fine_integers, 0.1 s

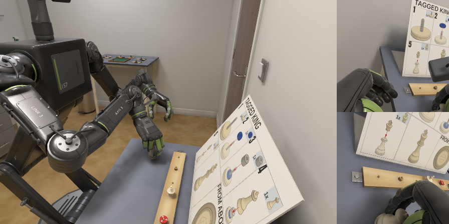R 461 -88 27, 1 1 -100, 81 -59 1, 23, tips 10 27 124, 24 63 124, 6 66 125, -10 43 56, -22 42 51. L 447 60 97, 7 -78 -62, -100 -9 0, 42, tips 15 -19 124, 21 -75 125, 4 -75 125, -12 -76 122, -28 -78 109. Base. Camera 627 -681 481, -17 89 -43, 98 20 2
46085,-8832,2726,27986,14252,251,2259,1024,2709,12353,2441,6343,12436,610,6594,12500,-974,4311,5580,-2189,4151,5134,44656,5952,9687,17622,-16154,8569,4157,1521,-1866,12427,2096,-7514,12530,410,-7534,12531,-1243,-7602,12176,-2774,-7764,10933,0,0,0

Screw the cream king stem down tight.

46133,-8936,2658,27984,14251,243,783,1624,5109,11553,2241,5443,12136,610,5294,12000,-984,4336,5561,-2156,4151,5136,44690,5918,9664,17632,-16153,8548,4185,1539,-1825,12438,2092,-7562,12518,412,-7478,12517,-1247,-7674,12167,-2768,-7749,10933,-10,12,1
